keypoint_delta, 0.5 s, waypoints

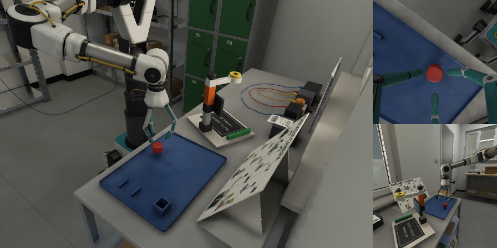R -80 566 736, 0 100 0, 51 0 86, 55, tips 0 -34 199, 30 17 200, -29 17 199. Base. Camera 1407, 3 56 82, 100 -6 0

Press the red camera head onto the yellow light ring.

R500551499498500497503499505t500500500i499500500m500500500 B500500500
